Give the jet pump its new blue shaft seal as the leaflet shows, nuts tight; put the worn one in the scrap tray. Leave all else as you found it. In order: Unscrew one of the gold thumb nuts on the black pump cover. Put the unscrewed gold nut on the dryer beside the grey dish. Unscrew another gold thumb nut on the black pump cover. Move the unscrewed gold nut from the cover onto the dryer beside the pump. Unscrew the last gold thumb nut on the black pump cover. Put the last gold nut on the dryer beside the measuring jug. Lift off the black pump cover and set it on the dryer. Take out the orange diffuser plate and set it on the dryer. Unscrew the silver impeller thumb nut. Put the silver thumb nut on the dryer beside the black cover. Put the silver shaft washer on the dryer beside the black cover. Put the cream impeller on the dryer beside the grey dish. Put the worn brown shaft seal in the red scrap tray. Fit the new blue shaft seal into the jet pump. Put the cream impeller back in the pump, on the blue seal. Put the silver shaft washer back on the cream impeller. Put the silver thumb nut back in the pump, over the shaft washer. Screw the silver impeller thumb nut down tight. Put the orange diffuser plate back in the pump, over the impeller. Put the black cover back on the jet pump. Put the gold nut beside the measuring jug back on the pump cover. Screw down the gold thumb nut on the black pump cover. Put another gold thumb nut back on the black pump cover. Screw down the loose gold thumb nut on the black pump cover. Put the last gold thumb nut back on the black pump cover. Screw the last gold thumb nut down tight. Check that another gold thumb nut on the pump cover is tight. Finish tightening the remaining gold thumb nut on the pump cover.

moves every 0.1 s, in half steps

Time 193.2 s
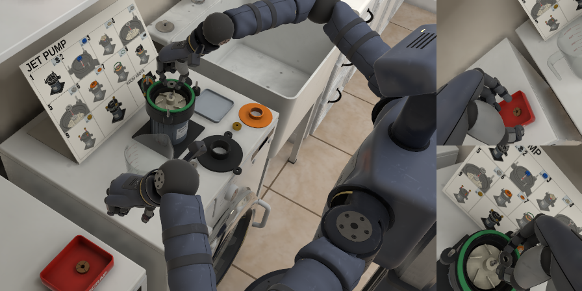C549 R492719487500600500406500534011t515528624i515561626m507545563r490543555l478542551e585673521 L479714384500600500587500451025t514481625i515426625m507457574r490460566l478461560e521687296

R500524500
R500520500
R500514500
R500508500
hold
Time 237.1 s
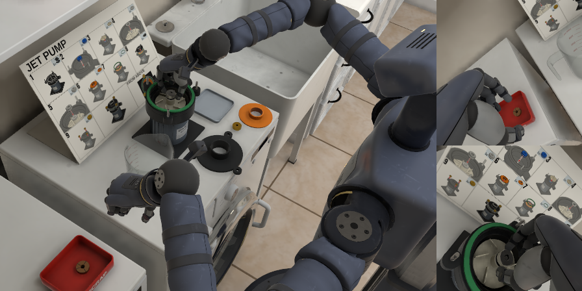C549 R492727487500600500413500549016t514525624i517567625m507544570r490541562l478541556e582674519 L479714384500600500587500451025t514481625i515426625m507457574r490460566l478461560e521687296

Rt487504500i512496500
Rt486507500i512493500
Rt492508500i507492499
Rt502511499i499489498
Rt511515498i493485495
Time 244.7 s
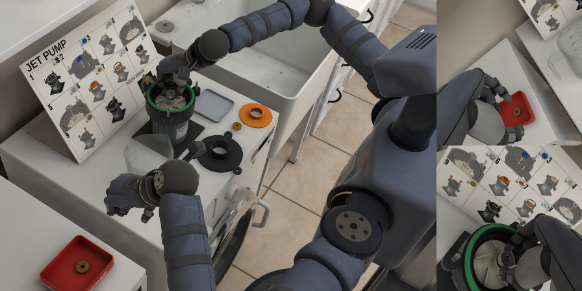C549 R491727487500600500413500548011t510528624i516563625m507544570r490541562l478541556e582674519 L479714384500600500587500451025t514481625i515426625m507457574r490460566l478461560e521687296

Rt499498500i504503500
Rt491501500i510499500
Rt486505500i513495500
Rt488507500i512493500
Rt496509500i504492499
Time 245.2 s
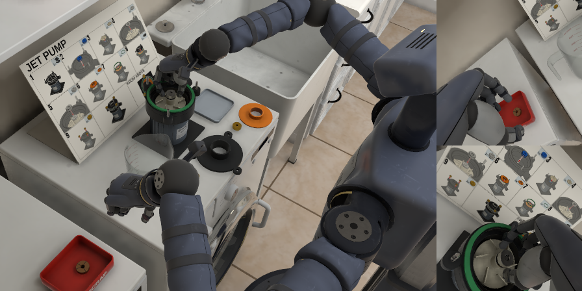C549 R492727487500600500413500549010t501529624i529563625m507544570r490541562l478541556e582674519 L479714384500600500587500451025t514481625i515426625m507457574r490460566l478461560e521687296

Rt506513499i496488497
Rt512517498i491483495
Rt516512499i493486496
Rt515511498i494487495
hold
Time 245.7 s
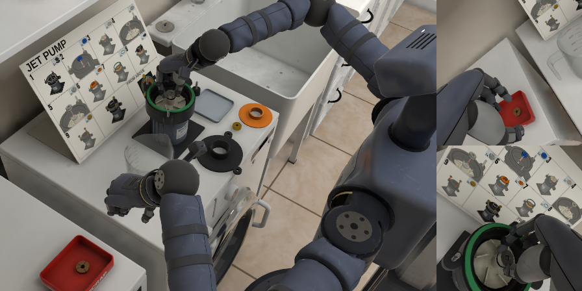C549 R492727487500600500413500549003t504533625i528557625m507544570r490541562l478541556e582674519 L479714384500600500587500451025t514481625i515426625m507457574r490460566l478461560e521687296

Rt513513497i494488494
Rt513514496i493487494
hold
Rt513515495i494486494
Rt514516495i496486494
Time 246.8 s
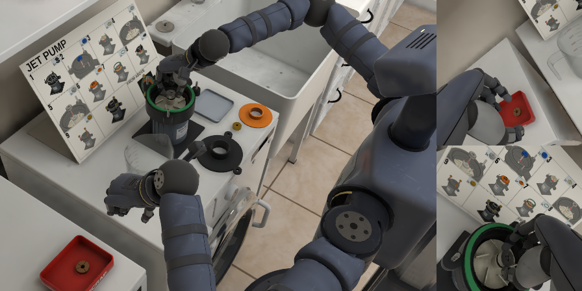C549 R492727487500600500413500549009t507529624i521562625m507544570r490541562l478541556e582674519 L479714384500600500587500451025t514481625i515426625m507457574r490460566l478461560e521687296

Rt504496500i497504500
Rt505497500i495502500
Rt506499500i495501500
Rt499500500i501500500
Rt501501501i499501501m500499503r500500502l500499501
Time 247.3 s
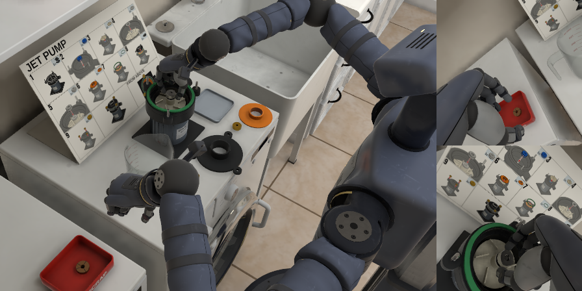C549 R492727487500600500413500549017t514524624i517567625m507544570r490541562l478541556e582674519 L479714384500600500587500451025t514481625i515426625m507457574r490460566l478461560e521687296

Rt501501501i498501501m499499504r500499503l500498503
Ri497502500r500499503l501498503
Rt502506500i499496500
Rt501506500r500500501
Rt500503500l500500501
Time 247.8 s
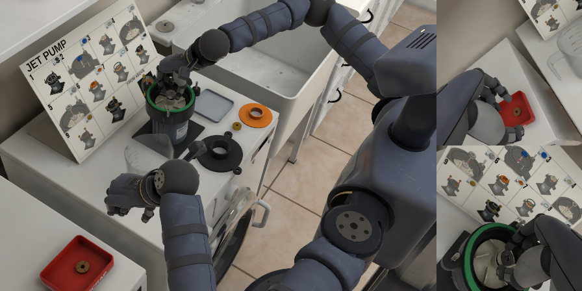C549 R492727487500600500413500549013t515527625i516567625m506543574r490540566l479539559e582674519 L479714384500600500587500451025t514481625i515426625m507457574r490460566l478461560e521687296

Rt500500499i499497500
Rt501507498i500494498
Rt501514496i501488496m500500497r500500497l500500498
Rt502520494i503483494l501500497
Rm500500497r500500497
Rm500500497r500500497l501501497
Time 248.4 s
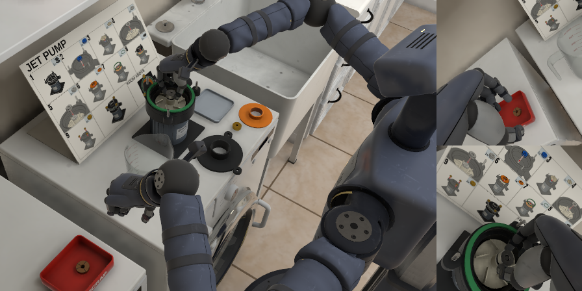C549 R492727487500600500413500549010t515529624i516564625m506543571r490540563l479539557e582674519 L479714384500600500587500451025t514481625i515426625m507457574r490460566l478461560e521687296

Rt501518495m500500497r500500497
Rt500514496i501488496m500500497r500500497l500500498
Rt500509498i500493498m500500497r500500497l500500498
Rt500508498i500494498m500500497l500500498
Rm500500497r500501498l500501498
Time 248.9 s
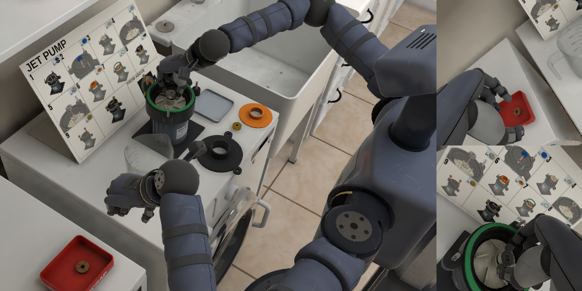C549 R492727487500600500413500549011t515529624i515565625m506543566r490540559l479540554e582674519 L479714384500600500587500451025t514481625i515426625m507457574r490460566l478461560e521687296

Rm500501498
Rt500509498i501492498l500501499
Rm500501499r499501499l500501499
Rt500510498
Rm500501499r500501499l500501499
Ri502491498r500501499
Rt500511497
Rr500501499
hold
Ri501490497
hold
Rt502519494i502482494
Rt501506498i501494498m500500501r500500501l500500501
Rt500495500i501505500m500500502r500499502l500499502
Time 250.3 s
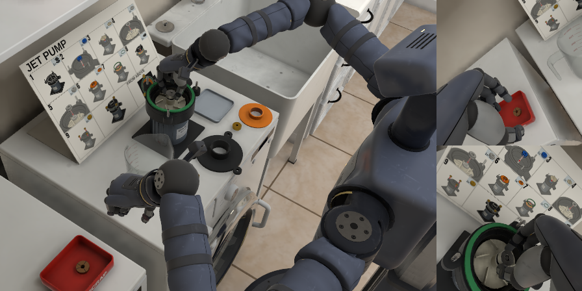C549 R492727487500600500413500549012t515528624i516564625m506545563r490543556l478542552e582674519 L479714384500600500587500451025t514481625i515426625m507457574r490460566l478461560e521687296

Rt497495500i503505500m500500503r500499503
Rt491498500i508503500m500500503l501499502
Rt486504500i513497500r500500502
Rt485508500i513493500m500500502l501500502
Rt492509500i508492500r500500501
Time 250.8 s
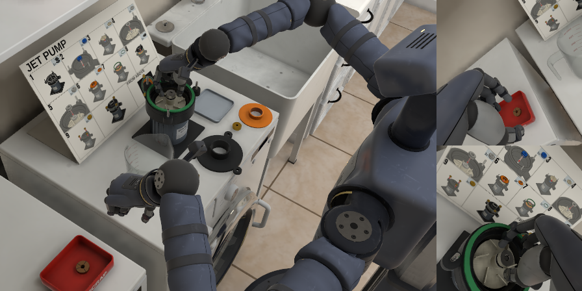C549 R492727487500600500413500549010t499529625i531564625m506545567r490542560l479541554e582674519 L479714384500600500587500451025t514481625i515426625m507457574r490460566l478461560e521687296

Rt502511500i499489499m500500502r500500501l500500501
Rt511515498i492485496
Rt514516497i490483494r500500501
Rt516510499i494489496l500500501
Rt516510499i494489496
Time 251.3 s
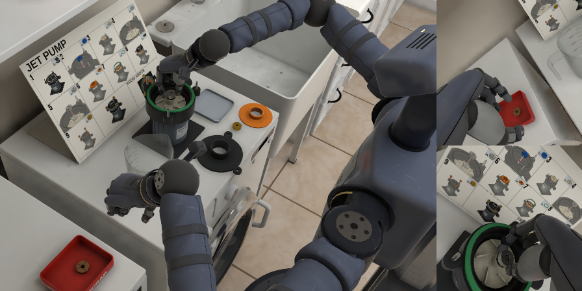C549 R492727487500600500413500549002t501534624i528557625m506545569r490542561l478541556e582674519 L479714384500600500587500451025t514481625i515426625m507457574r490460566l478461560e521687296

Rt517511498i494489495
Rt517513496i493488494m500500501
Rt515515495i493488494
Rt514516494r500500501
Rt515517494i495486494
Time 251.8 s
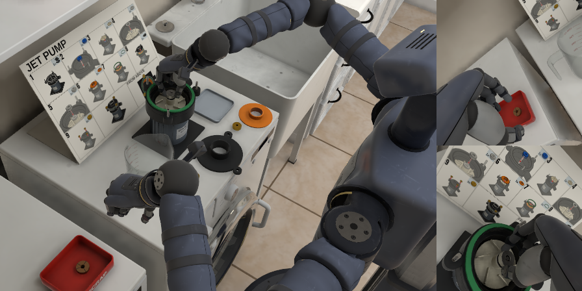C549 R492727487500600500413500549008t508530624i521561625m506545570r490542562l478541556e582674519 L479714384500600500587500451025t514481625i515426625m507457574r490460566l478461560e521687296

hold
Rt513519494i498485494
Rt508498500i496505500
Rt508495500i497508500
Rt507495500
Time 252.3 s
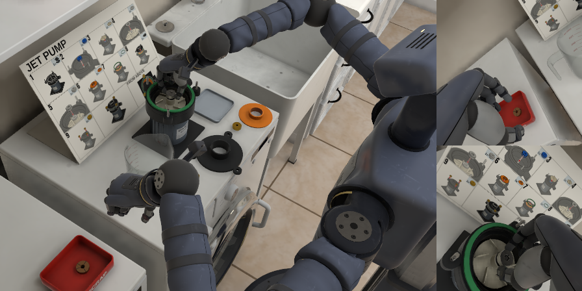C549 R492727487500600500413500549014t513527625i515566625m506545570r490542562l478541556e582674519 L479714384500600500587500451025t514481625i515426625m507457574r490460566l478461560e521687296

Rt497498500i505503500
Rt488502500i512498500
Rt484507500i515494500
Rt488509500i512492500
Rt497510500i503490499
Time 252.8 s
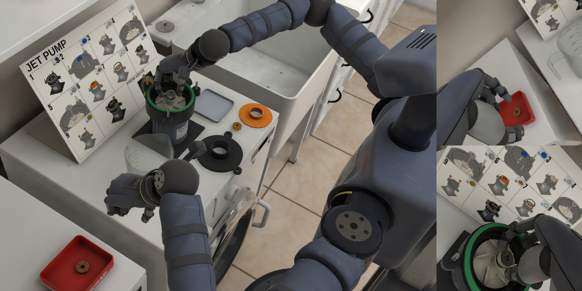C549 R492727487500600500413500549008t499531625i532562625m506545570r490542562l478541556e582674519 L479714384500600500587500451025t514481625i515426625m507457574r490460566l478461560e521687296

Rt508514499i495486497
Rt514516498i491483495
Rt516511499i493488496
hold
Rt515511498i493489495
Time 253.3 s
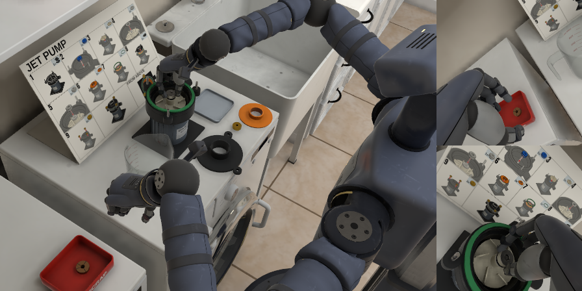C549 R492727487500600500413500549003t503534625i528557625m506545570r490542562l478541556e582674519 L479714384500600500587500451025t514481625i515426625m507457574r490460566l478461560e521687296

Rt515513496i493489494
Rt514514495i492488494
Rt514516494i493488494
Rt514517494
Rt514518494i496486494
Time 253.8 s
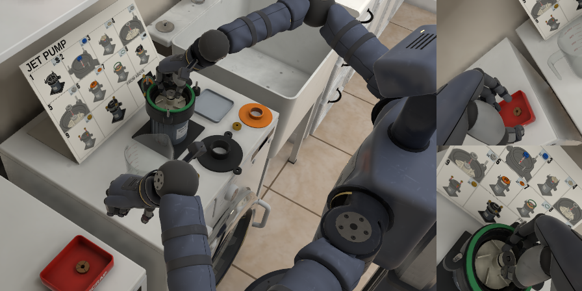C549 R491727486500600500413500548008t508530624i520561625m506545570r490542562l478541556e582674519 L479714384500600500587500451025t514481625i515426625m507457574r490460566l478461560e521687296

Rt514519494
Rt508499500i496504500
Rt507496500i497506500
Rt507495500i498507500
Rt500497500i503504500
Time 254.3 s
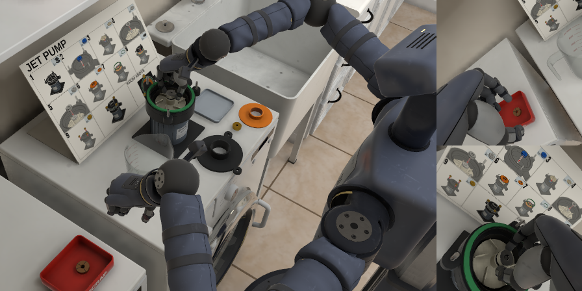C549 R492727487500600500413500549016t516525625i515567625m506545570r490542562l478541556e582674519 L479714384500600500587500451025t514481625i515426625m507457574r490460566l478461560e521687296

Rt491500500i510501500
Rt485505500i515495500
Rt485509500i514492500
Rt493510500i507491500
Rt504513499i497488498
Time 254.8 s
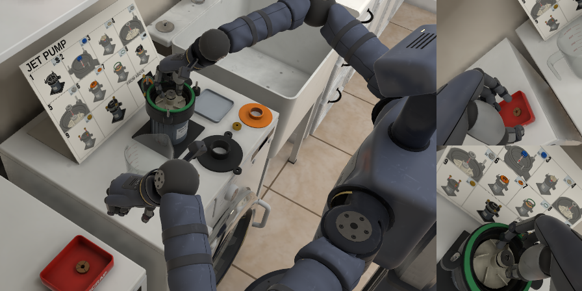C549 R492727487500600500413500549005t499533625i532560625m506545570r490542562l478541556e582674519 L479714384500600500587500451025t514481625i515426625m507457574r490460566l478461560e521687296

Rt512516498i491484495
Rt514516497i491484494
Rt515510499i493489496
Rt516510498
Rt516511497i493489494
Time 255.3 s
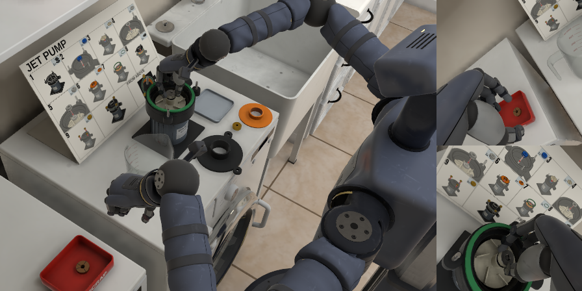C549 R492727487500600500413500549003t503533625i527557625m506545570r490542562l478541556e582674519 L479714384500600500587500451025t514481625i515426625m507457574r490460566l478461560e521687296

Rt516513496
Rt514515495i493488494
Rt514516494
Rt514517494i494487495
hold
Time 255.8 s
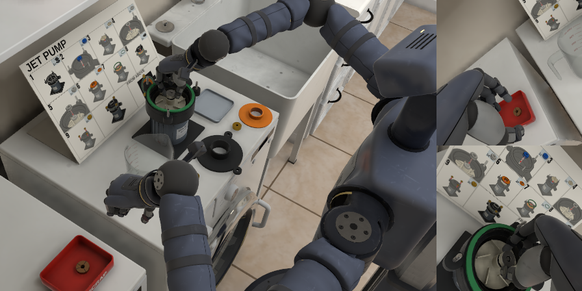C549 R491727486500600500412500548009t509529624i518561625m506545570r490542562l478541556e582674519 L479714384500600500587500451025t514481625i515426625m507457574r490460566l478461560e521687296

Rt513520494i499485495
Rt507498500i498505500
Rt507495500i498508500
Rt505495500i500507500
Rt495499500i506503500
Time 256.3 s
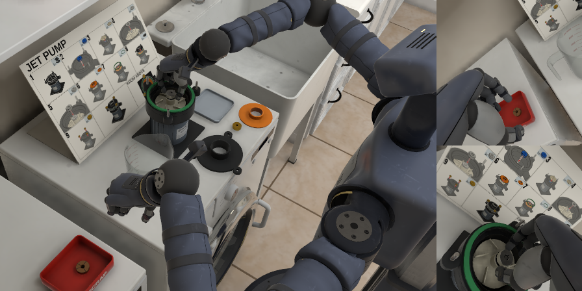C549 R492727487500600500413500549018t515524624i516569625m506545570r490542562l478541556e582674519 L479714384500600500587500451025t514481625i515426625m507457574r490460566l478461560e521687296

Rt487503500i513497500
Rt484507500i515493500
Rt489509500i510492500
Rt499511500i501490499
Rt510515498i493485496
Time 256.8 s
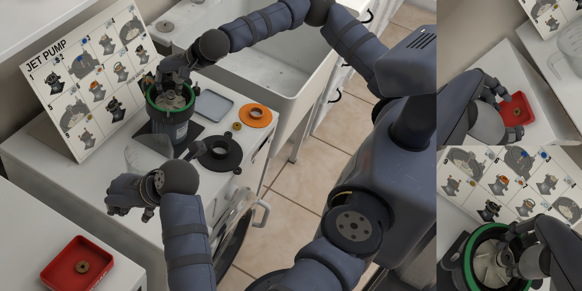C549 R492727487500600500413500549003t500534625i530558625m506545570r490542562l478541556e582674519 L479714384500600500587500451025t514481625i515426625m507457574r490460566l478461560e521687296

Rt514517497i491483494
Rt516510499i493488496
Rt515510499
Rt516511498i493489495
Rt516512497i493488494
Rt517514495i493488493
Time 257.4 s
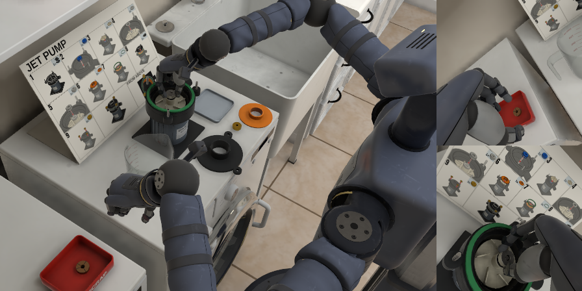C549 R492727486500600500413500549004t504533625i526558625m506545570r490542562l478541556e582674519 L479714384500600500587500451025t514481625i515426625m507457574r490460566l478461560e521687296

Rt515516494i494488494
Ri495487494
Rt515518494i496486494
Ri497485495
Rt508498500i496504501
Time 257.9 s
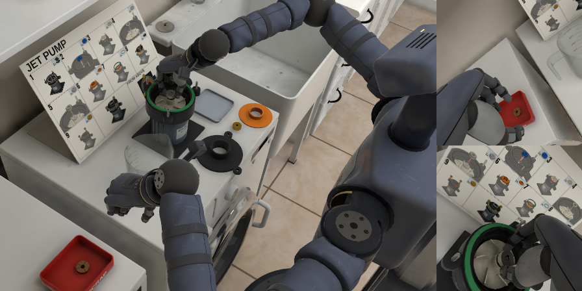C549 R492727487500600500413500548009t509530624i518562625m506545570r490542562l478541556e582674519 L479714384500600500587500451025t514481625i515426625m507457574r490460566l478461560e521687296

Rt508495500i497507500
Rt507495500
Rt498498500i504504500
Rt489501500i511500500
Rt484506500i515495500
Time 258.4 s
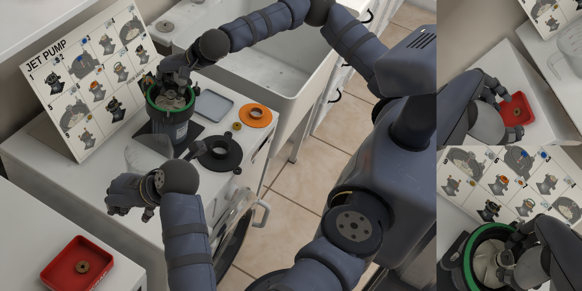C549 R492727487500600500413500549018t514524625i518569625m506545570r490542562l478541556e582674519 L479714384500600500587500451025t514481625i515426625m507457574r490460566l478461560e521687296

Rt486508500i513492500
Rt495510500i505491500
Rt506514499i496487497
Rt513517498i491483495
Rt516511499i492488496
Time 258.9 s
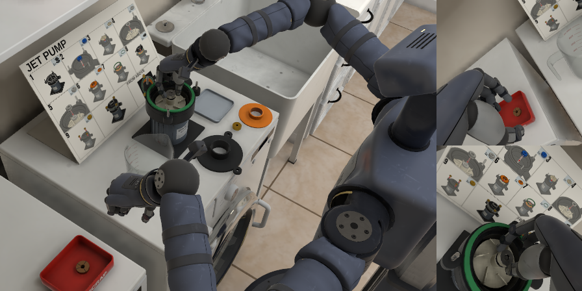C549 R492727487500600500413500549001t501535625i529557625m506545570r490542562l478541556e582674519 L479714384500600500587500451025t514481625i515426625m507457574r490460566l478461560e521687296

Ri493489496
Rt515511498i493489495
Rt515513496
Rt514514495i494488494
Rt515515494i494488494
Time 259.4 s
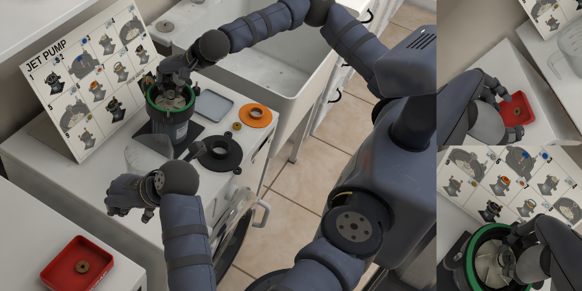C549 R492727486500600500413500548005t506532625i525558625m506545570r490542562l478541556e582674519 L479714384500600500587500451025t514481625i515426625m507457574r490460566l478461560e521687296

Rt514517494i494488494
Rt514518494i495487494
hold
Rt508499500i496503500
Rt507497500i497505500
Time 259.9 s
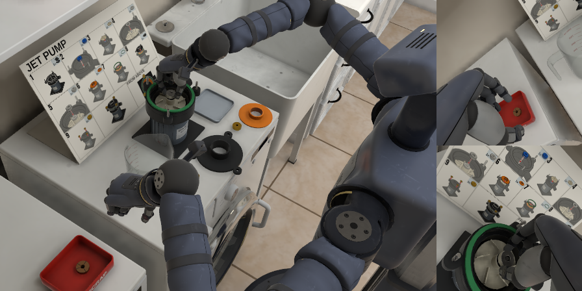C549 R492727487500600500412500548011t510529625i517563625m506545570r490542562l478541556e582674519 L479714384500600500587500451025t514481625i515426625m507457574r490460566l478461560e521687296

Rt506495500i497507500
Rt501497500i502504500
Rt492500500i508501500
Rt485504500i514496500
Rt484508500i514493500
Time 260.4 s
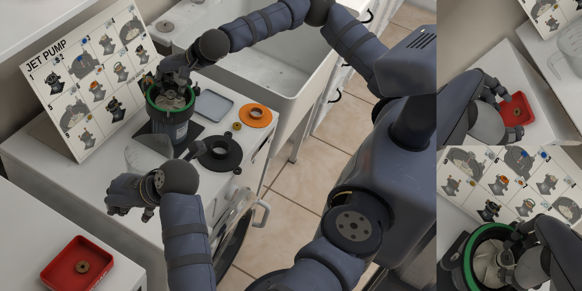C549 R492727487500600500413500549017t511525625i520568625m506545570r490542562l478541556e582674519 L479714384500600500587500451025t514481625i515426625m507457574r490460566l478461560e521687296

Rt491509500i509492500
Rt502512499i500489498
Rt511516498i492485496
Rt514517497i491484494
Rt515510499i493489496
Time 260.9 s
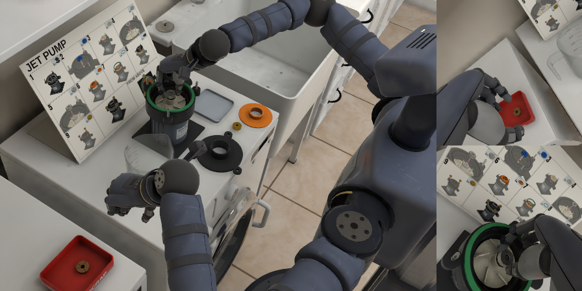C549 R492727487500600500413500549000t501536625i528557625m506545570r490542562l478541556e582674519 L479714384500600500587500451025t514481625i515426625m507457574r490460566l478461560e521687296

Rt516510498
Rt516511497i493489495
Rt517513496
Rt515515495i494488494
Rt514516494i494488494
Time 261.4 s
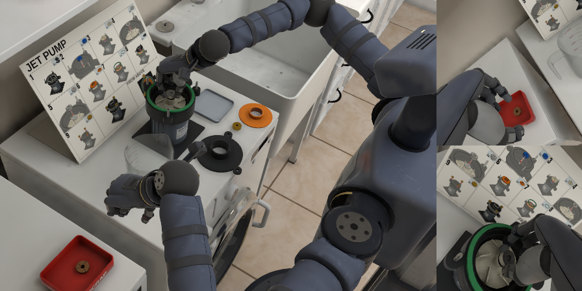C549 R492727486500600500412500548006t506531625i524558625m506545570r490542562l478541556e582674519 L479714383500600500587500451025t514481625i515426625m507457574r490460566l478461560e521687296

Rt514517494
Rt514518494i496487495
hold
Rt508515496i499489496
Rt507504499i498499499
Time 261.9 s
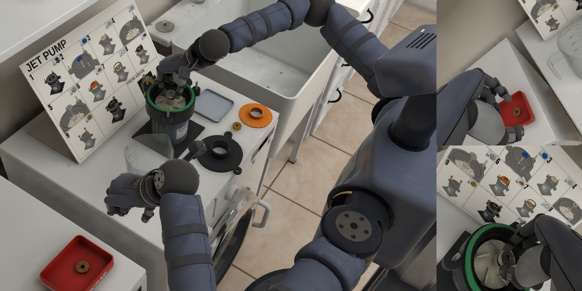C549 R492727487500600500412500548010t510529624i518562625m506545570r490542562l478541556e582674519 L479714384500600500587500451025t514481625i515426625m507457574r490460566l478461560e521687296

Rt507495500i497507500
hold
Rt504497500
Rt499498500i500502500
Ri501501500
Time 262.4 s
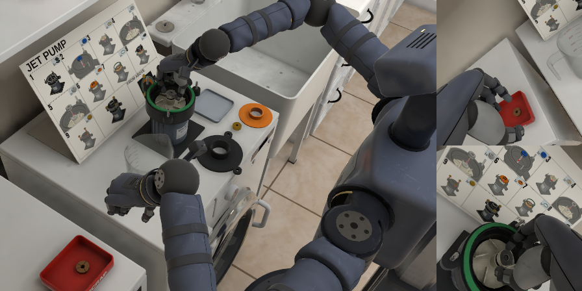C549 R492727487500600500413500549018t517525624i515569625m506545570r490542562l478541556e582674519 L479714384500600500587500451025t514481625i515426625m507457574r490460566l478461560e521687296

Rt501500500i500499500
Rt500501500i499500500m500500501r500500501
Rt499500500m500499504r500498503l501498503
Ri500501500r500498504
Rt499493500i500507500m500499503
Rt500485500i500515500l500500501
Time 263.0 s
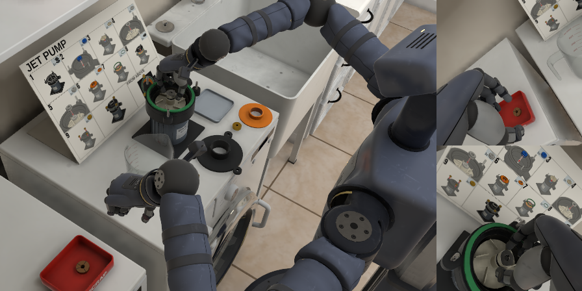C549 R492727487500600500413500549020t515523624i515571625m506544574r490540566l479539559e582674519 L479714384500600500587500451025t514481625i515426625m507457574r490460566l478461560e521687296

hold
hold
hold
hold
hold
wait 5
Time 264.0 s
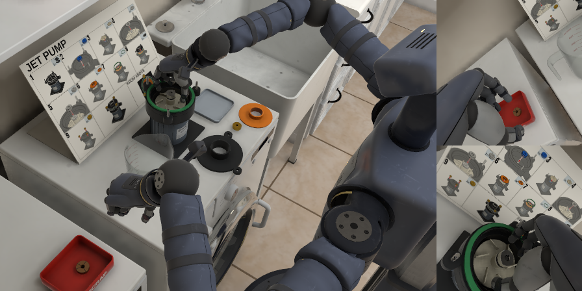C549 R492727487500600500413500549040t515509624i515584625m506544574r490540566l479539559e582674519 L479714384500600500587500451025t514481625i515426625m507457574r490460566l478461560e521687296

R500494500
R500480500
R500464500
R500452500
R514452506
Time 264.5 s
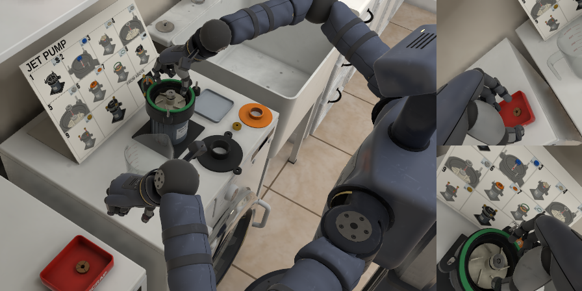C549 R492721487500600500413500549040t515509624i515584625m506544574r490540566l479539559e582671518 L479714384500600500587500451025t514481625i515426625m507457574r490460566l478461560e521687296

R548464518
R579480530e573484544
R598494539
R602504541500500500500
R602510541
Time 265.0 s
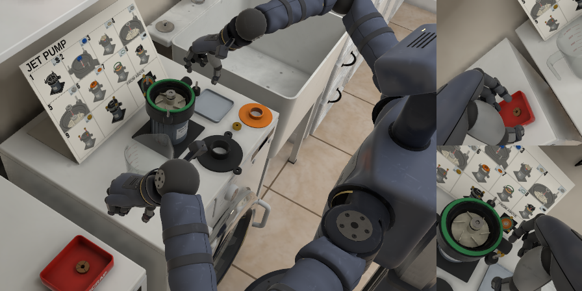C549 R514716496499600500413499549040t515509624i515584625m506544574r490540566l479539559e600669529 L480714384500600500587500451025t514481625i515426625m507457574r490460566l478461560e521686296

R598518539
R597532538
R593548536e596530522
R584562533e593532516
R579570530e590538511
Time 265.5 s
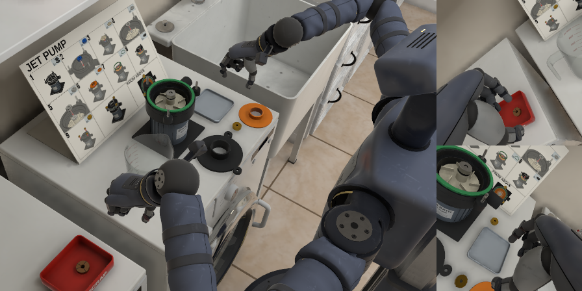C549 R538728505499600500413499549040t515509624i515584625m506544574r490540566l479539559e627676536 L480714384500600500587500451025t514481625i515426625m507457574r490460566l478461560e521687296

R577572529e589540503
R576574530e592536498
R571578529
R557576523
R532568511
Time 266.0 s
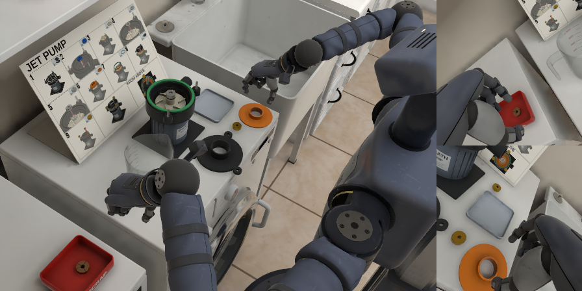C549 R556748512500600500413500549040t515509624i515584625m506544574r490540566l479539559e649686535 L480714384500600500587500451025t514481625i515426625m507457574r490460566l478461560e521687296

R511552503
R501532501
R500516500
R500506500
hold
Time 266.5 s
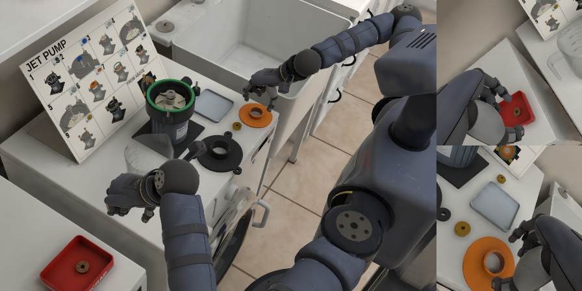C549 R557754512500600500413500549040t515509624i515584625m506544574r490540566l479539559e650688535 L479714384500600500587500451025t514481625i515426625m507457574r490460566l478461560e521687296

hold
hold
R500520500
R501540499
R501544499
R500534500
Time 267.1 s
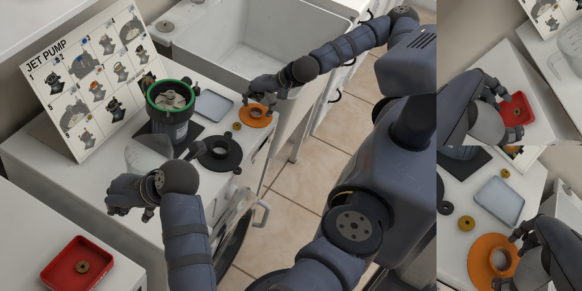C549 R557761512500600500413500549040t515509624i515584625m506544574r490540566l479539559e648690535 L479714384500600500587500451025t514481625i515426625m507457574r490460566l478461560e521687296

R500520500
hold
hold
R500500500
Rt500505500i500495500
hold
